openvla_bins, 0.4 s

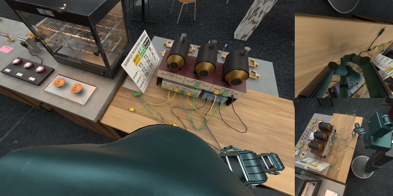R 459 329 741, -43 2 90, -56 -79 -26, 12, tips 0 30 106, 6 3 148, -6 3 148. Base. Head 19 60. Camera 850, 0 -50 -87

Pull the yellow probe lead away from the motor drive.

132 129 128 118 145 138 18 128 128 127 128 128 128 128 128 128 128 128 128 128 128
